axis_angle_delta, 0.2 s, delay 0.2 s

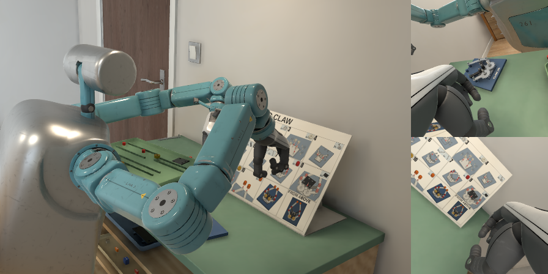R 490 -392 207, 0 0 -100, 99 15 0, 8, tips 18 30 107, 18 63 108, 6 43 74. L 529 -6 129, -10 6 -99, 55 83 0, 8, tips 18 -30 106, 18 -63 108, 7 -44 74. Base. Camera -64 -1091 574, 46 84 -30, 88 -46 5

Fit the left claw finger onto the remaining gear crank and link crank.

right position: 0.0 0.0 0.1; thumb: 0.0 -0.1 0.0; index: 0.0 0.0 0.0; middle: 0.0 0.0 0.0
left position: -0.6 5.4 1.1; rotation: 0.06 -0.12 0.99 15.9; gripper: 0.9; thumb: 0.0 0.0 0.0; index: 0.0 0.0 0.0; middle: 0.0 0.0 0.0
base: 0.0 0.0 0.0
